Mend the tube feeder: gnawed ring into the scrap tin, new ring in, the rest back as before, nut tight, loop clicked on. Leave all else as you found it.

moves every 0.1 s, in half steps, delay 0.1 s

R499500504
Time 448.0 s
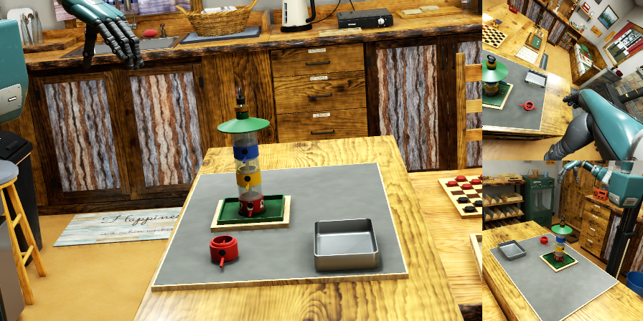C518 R436555603499600500590501457096t515488623i521606624m504606625r487607622l472604602e371522544

R499504504
R499518504e499520498
R499536504e499538498
R499552504e499552498
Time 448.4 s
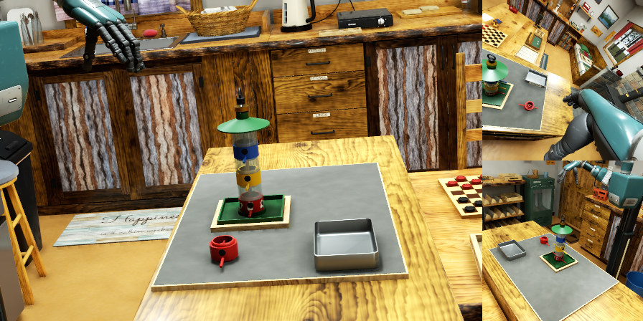C518 R436559603499600500590501457096t515488623i521606624m504606625r487607622l472604602e371526544

R499552502e499552498
R497548503e499550498
R497534503e498542499
R499518504e498528501
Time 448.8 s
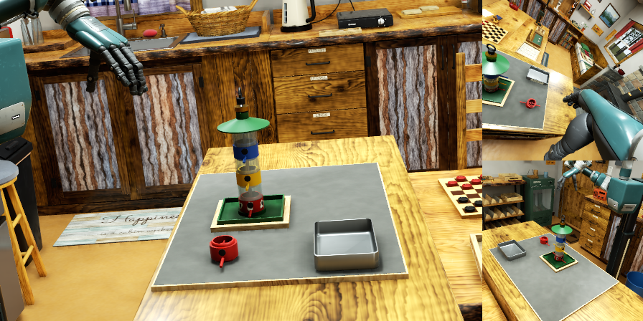C518 R436569603499600500590501457096t515488623i521606624m504606625r487607622l472604602e371535544

hold
hold
hold
hold
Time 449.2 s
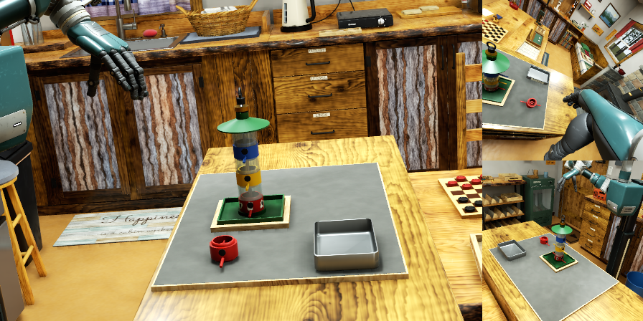C518 R436569603499600500590501457096t515488623i521606624m504606625r487607622l472604602e371536544

hold
B500501503
B502505515
B504511532
B507518550
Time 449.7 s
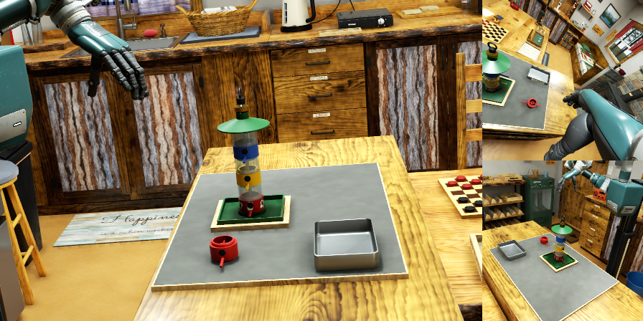C518 R438569606500600500591501459096t515488623i521606624m504606625r487607622l472604602e376536547

B508523563
B509526570
B509526572
B508524567
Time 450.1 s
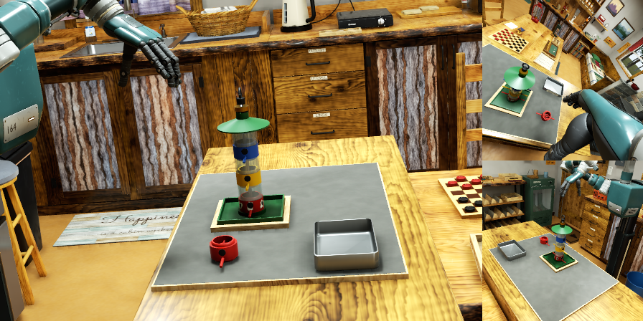C518 R453570632499600500597501475096t515488623i521606624m504606625r487607622l472604602e404536564

B507520557
B505515542
B503509525
hold
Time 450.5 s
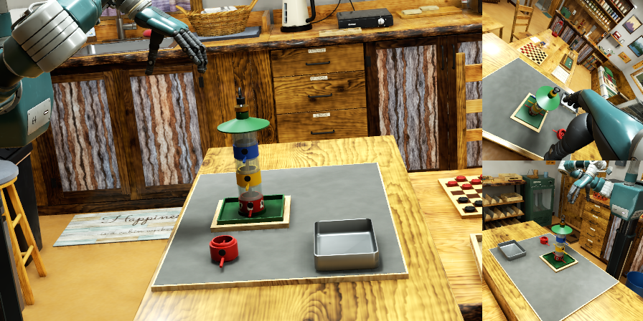C518 R461570656499600500600501490096t515488623i521606624m504606625r487607622l472604602e420536578

hold
hold
hold
hold
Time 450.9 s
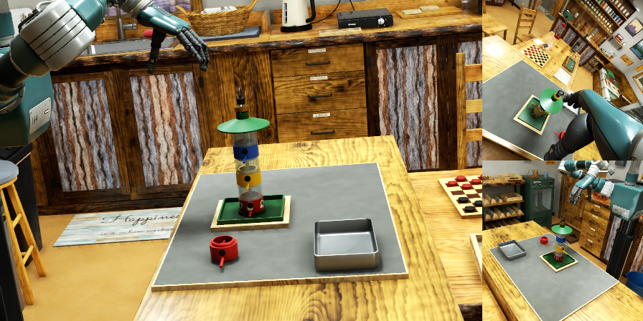C518 R460569656499600500600501491096t515488623i521606624m504606625r487607622l472604602e419537578

hold
hold
hold
hold
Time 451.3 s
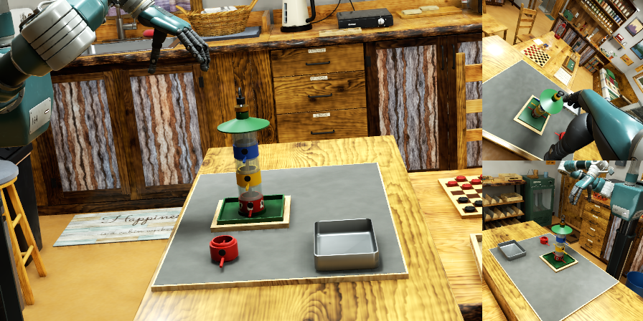C518 R461570656499600500600501491096t515488623i521606624m504606625r487607622l472604602e420537578

Rm500499500
Ri498500500m500488501r500494501l500499500
Ri496500500m500457488r500467498l502482507
Ri495500500m502442464r502439474l505451500
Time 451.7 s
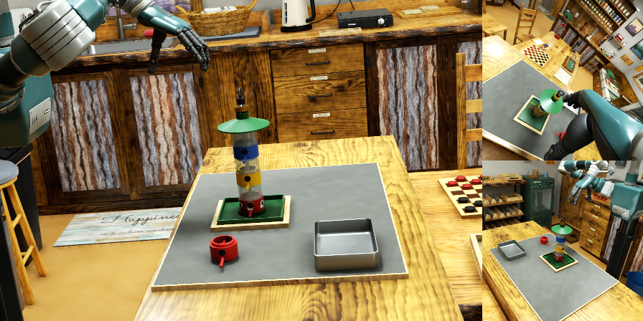C518 R461569656499600500600501491096t515488623i520606624m504598626r487602622l472603603e420536578

Rm502457455r502446453l507438474
Ri498500500m502481466r504471452l505457454
Rr502493474l503486462
Rm500498493r500499492l501500481
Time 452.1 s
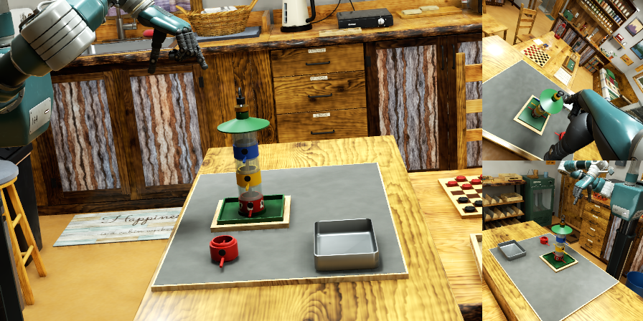C518 R461569656499600500600501491071t515488623i516605624m506544580r490540574l478538571e420536578

Rm500500496r500500495l501501493
R505500504500502500500t500505501i500495501
R518502501500504500500t500510501i500490501m500500499
R539506500500508500500t500512501i500488501
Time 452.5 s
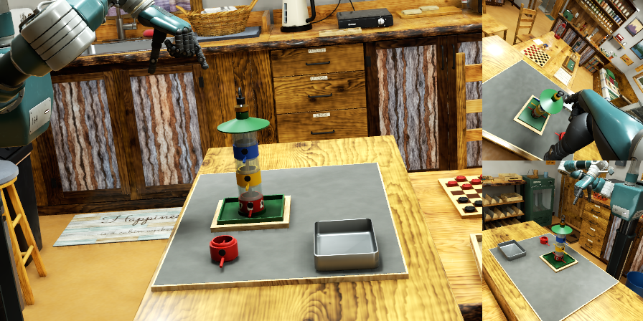C518 R462570656499600500599501490067t515491624i515602625m506544575r490540567l479539560e420537579

R565508499500514500500t500513500i500487500r500500499
R583510498498518499500t500512500i500487500
R594512497498522499500t500513500i500487500
R592520496500522500500t500514500i500487500
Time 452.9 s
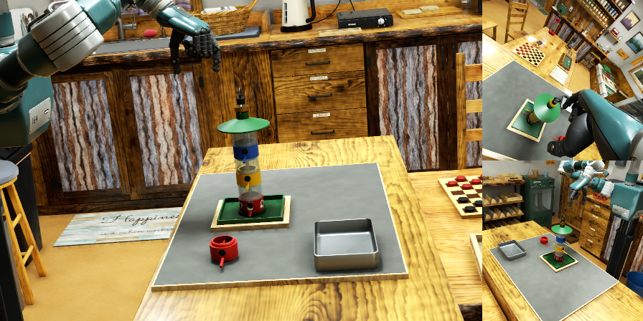C518 R476571655499600500598501480042t515507624i516585625m506543575r490540566l479539560e425538584

R584528496501520498500t500512500i500488500
R565532497499514498500t500510500i500488500
R538532498499508498500t500508500i500489500
R514524502501504498500t500509500i500496500
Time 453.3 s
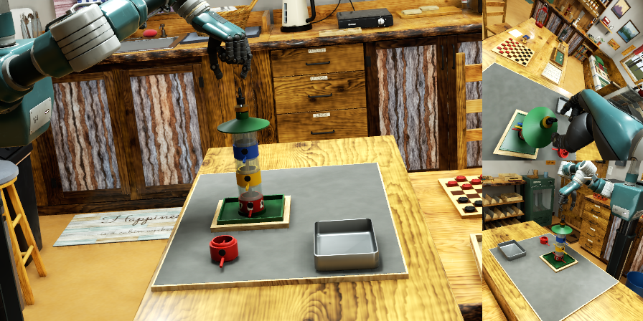C518 R492577654498600499595501468020t515521624i516570625m506543574r490540566l479539560e430541589

R501514502t500508500i500495500
Rt501510498i501488497m500500499r500500499l500500499
Rt500501500i500499500m500501500l500499500
Rt500506498i500495498l500499500
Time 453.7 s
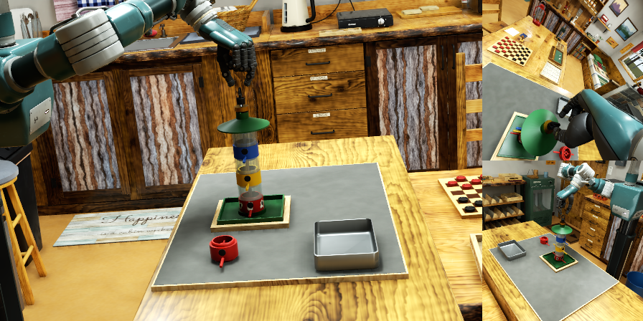C518 R493580654499600500595501467004t516532624i516559624m506543574r490540566l479539559e430542589

Rt502521492i503482492m500500498r500501498l500500498
Rt500501500i500499500m500499500r500501500l500501500
Rt501508498i501493498m500500498r500501499l500501499
Rt499490503i498511504m500500501r500500502l500500501
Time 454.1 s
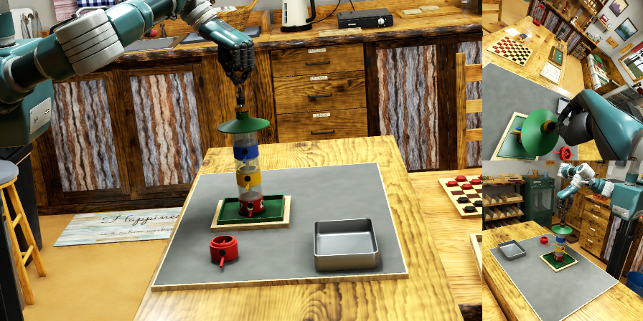C518 R493580654499600500595501467000t516539622i517554622m506543574r490541565l479539559e430542589

hold
hold
R497498503
hold
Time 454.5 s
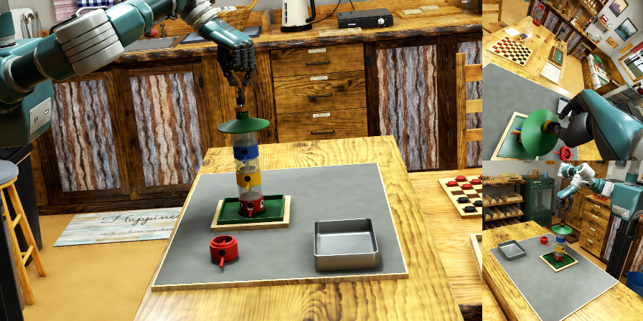C518 R493580654499600500595501467007t515531624i515562625m506544574r490540566l478539559e430542589

R496498505
hold
hold
hold
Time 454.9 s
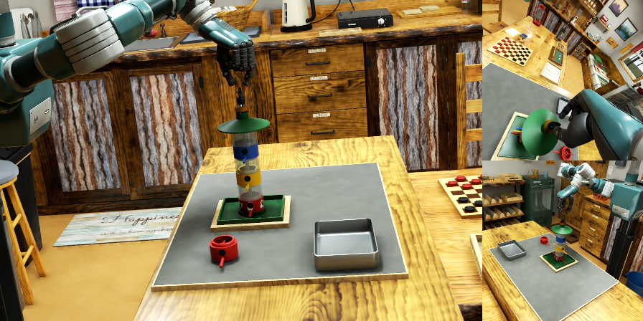C518 R493580655499600500595501467008t515530624i515563625m506544574r490540566l478539559e430542589

R498514499
R501528498t500502500i500497500
R501536498t500504500i501495500
R499532502t500504500i501495500
R497520503t500504500i501495500
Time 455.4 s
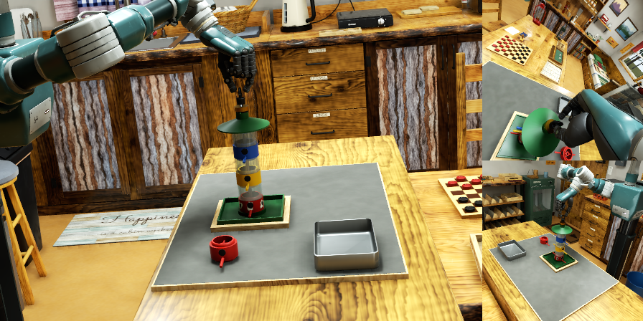C518 R493585654499600500594501467003t515533624i516559626m506544574r490540566l478539559e431545588

Rt499504500i500495500
Rt500502500i500496499
R497502503t501505498i501493497m500500498r500500498l501500499
Rt501509497i502490496m500500497r500500497l501501498
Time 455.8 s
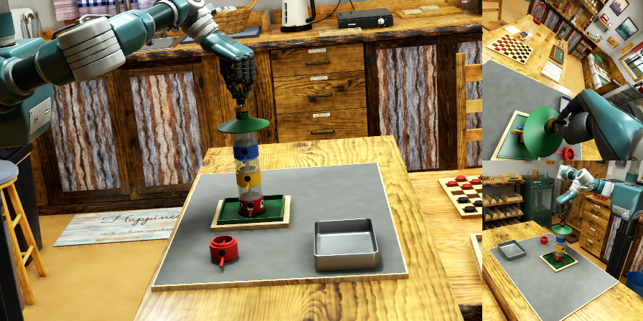C518 R493587654499600500595501467000t515536624i516556626m506544574r490540566l478539559e431546588

Rt501509497i502490497m500500497r500500497l501500497
Rt501508498i502490497m500500497r500500497l500500498
Rt501509497i502489496m500500497r500500497l500500498
Rt501510497i502488495m500500497
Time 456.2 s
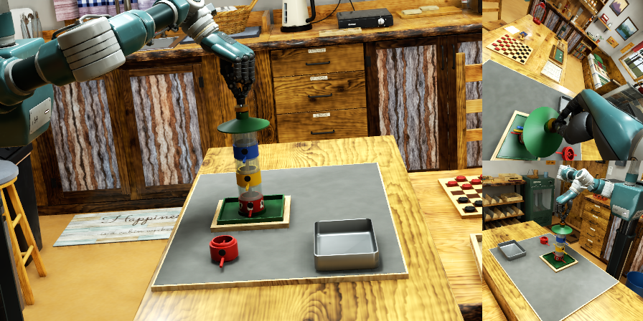C518 R493586654499600500594500467000t516539623i517553625m506544570r490540563l479539556e431546588

Rt501511497i502487495m500500497r500501498l500501498
Rt501512496i502486494r500501498
Rt501513495i502485493l500501498
Rt501514495i502483493m500501499r499501498
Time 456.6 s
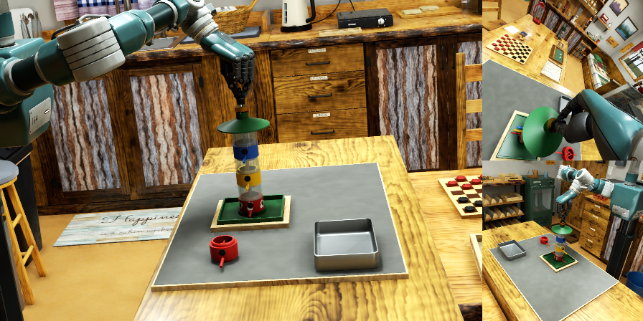C518 R493586654499600500594500467000t516540624i518553625m506544567r490541560l479540554e431546588

Rt501515494i502482492m500501498
hold
Rt501510496i498488495r500501499
hold
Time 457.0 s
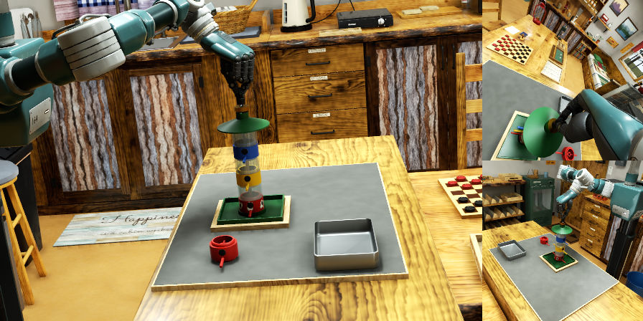C518 R493586654500600500594500467000t514542623i517549624m506545565r490542558l478541553e431545588

Rt503510496i502490496m500500501
Rt503512496
Ri502488495
Rt503514495i502487494m500500499
Rt502515494i500485493l500500499
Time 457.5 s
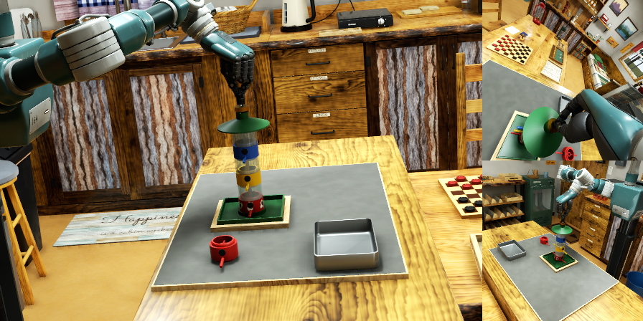C518 R493586654500600500594500467000t515541623i521549624m506545566r490543558l478541553e431545588

Rt502517493i500484492r500500499
Rt503517493i502484492m500500499l500501499
R497502503t503518492i502482491m500500499r500500499
R497496503m500500499
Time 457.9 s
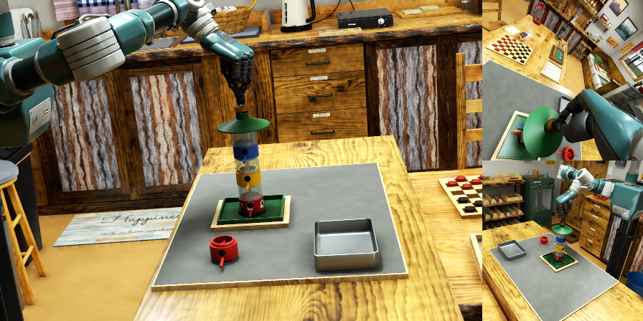C518 R493586654500600500594500467000t514542623i518548624m506545564r490542557l478541552e431545588

R497488503m500500499r500501499l500500499
R497480503t504516494i503485493
R497474503t503513495i502488494
R497468503t503516494i503486493r500500499
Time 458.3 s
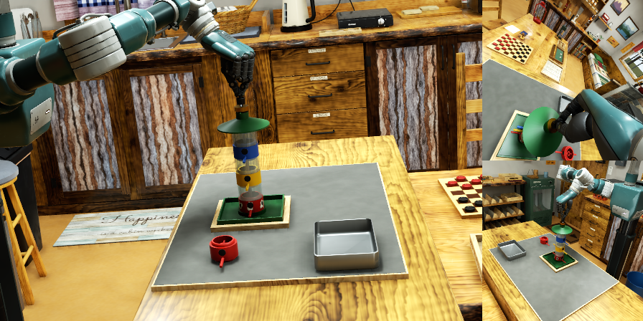C518 R493583654499600500594500467000t514542623i518547624m506545563r490543556l478542551e430544589

R495484503t503512495i502490495
hold
R499498502t504511496i501489495
hold
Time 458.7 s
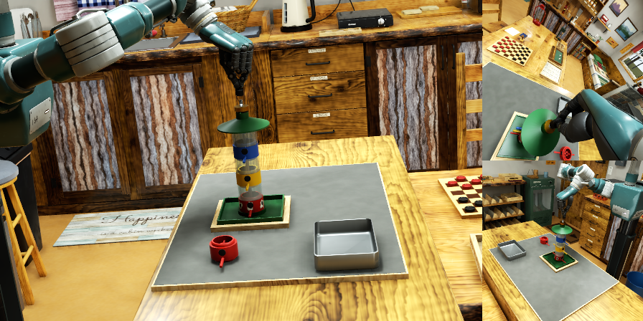C518 R493581654499600500595501467000t513543622i520547624m506545563r490543556l478542551e430543589

hold
hold
R498488499
R500482494498502499500t505512495i502488494
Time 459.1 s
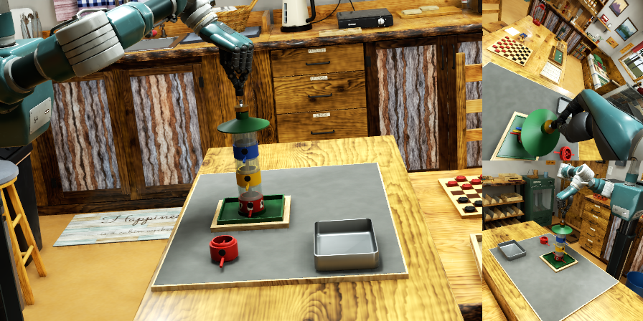C518 R493581654499600500595501467000t513542623i517548624m506545563r490543556l478542551e430543589

R501494473498504499500
R505518452498506499500t505513495i502487494
R509546430498508499500
R510564418497510497500
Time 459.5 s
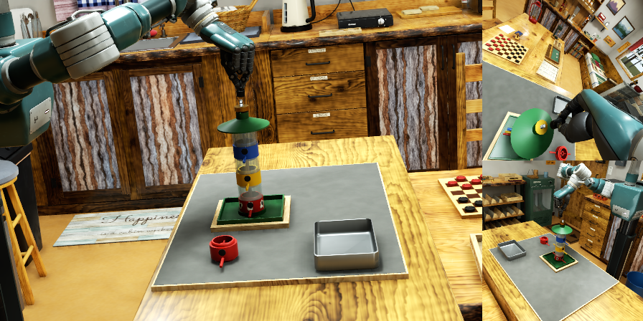C518 R494583645500600499593500464000t512543622i517548624m506545563r490543556l478542551e427545583

R509574415497510497500
R508576417495510496500
R508576417494510498500t507514495i503486494
R510576418496510499500i503486493
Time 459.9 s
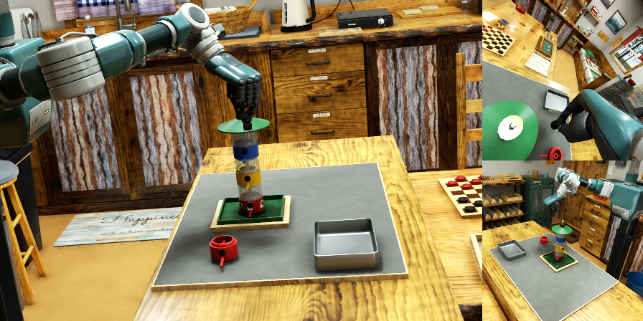C518 R497599627501600496590497457000t512543622i517548624m506545563r490543556l478542551e422553573

R511576416497510497500t507515494
R511578416497510497500i503485493
R509578415497510497500t507516494i503485493
R509576415497510497500e474528474
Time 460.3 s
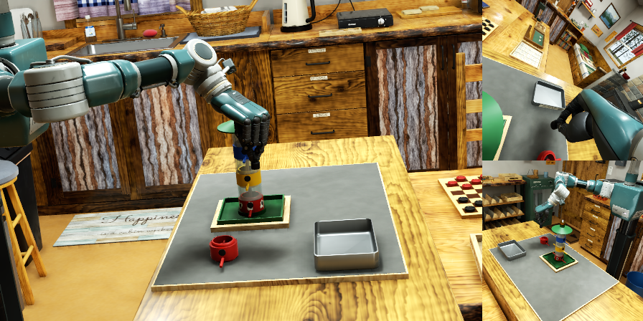C518 R499615610502600494587495451000t513543622i517548624m506545563r490543556l478542551e416561566

R509578420495510496500t507516493i503484492
R510582424495510496500t507517493
R508590434496508499500i503483491
R506596441498506499500
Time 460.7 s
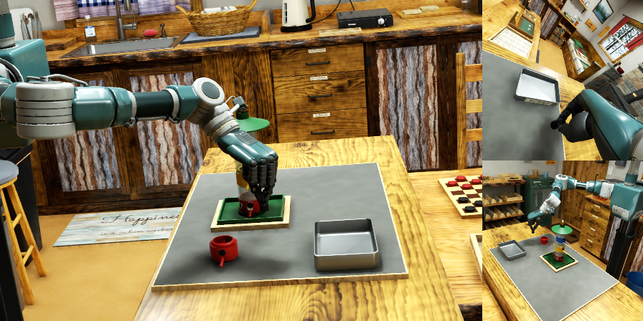C518 R501632594503600491584493446000t513543623i518548624m506545563r490543556l478542551e412567563

R502594461499504498500
R499586481
R499564498
R499540502
